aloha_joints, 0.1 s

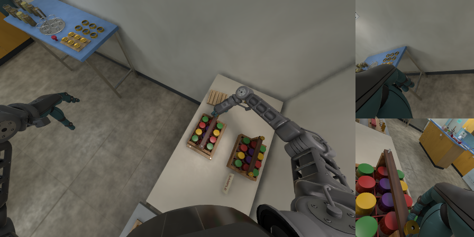R joints 29 51 -47 73 98 -73 -99, 464 -336 956, 1 0 -100, -17 99 0, 19, tips 14 29 124, 24 63 125, 6 63 124, -10 43 56. L joints 8 61 8 130 56 -89 31, 461 363 1290, 0 0 -100, -100 0 0, 96, tips 15 12 123, 21 -106 124, 4 -106 125, -13 -107 122. Torso joints 585. Base. Camera 213 -10 1722, 33 -6 -94, -18 -98 0
[0.139, 1.073, 0.147, 2.266, 0.982, -1.555, 0.535, 1.00, 0.015, 0.012, 0.123, 0.021, -0.106, 0.124, 0.004, -0.106, 0.125, -0.013, -0.107, 0.122, 0.512, 0.885, -0.815, 1.275, 1.716, -1.278, -1.723, 0.20, 0.014, 0.029, 0.124, 0.024, 0.063, 0.125, 0.006, 0.063, 0.124, -0.010, 0.043, 0.056, 0.585, 0.000, 0.000, 0.000]

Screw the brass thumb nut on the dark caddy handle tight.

[0.141, 1.074, 0.145, 2.266, 0.982, -1.556, 0.535, 1.00, 0.015, 0.012, 0.123, 0.021, -0.106, 0.124, 0.004, -0.106, 0.125, -0.013, -0.107, 0.122, 0.340, 0.994, -0.733, 1.461, 1.708, -0.939, -1.315, 0.04, 0.018, 0.047, 0.118, 0.022, 0.054, 0.123, 0.006, 0.056, 0.121, -0.010, 0.043, 0.056, 0.585, 0.000, 0.000, 0.000]
